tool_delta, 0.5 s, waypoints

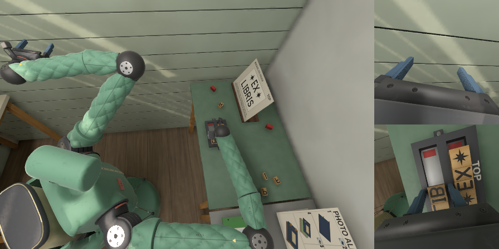R 216 1052 467, -3 95 32, 99 0 11, 56. L -703 602 740, 3 7 100, 99 10 -4, 110. Base. Camera 1947, 3 89 46, 100 -4 0

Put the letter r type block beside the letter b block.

R528505460496503514500 L500500500
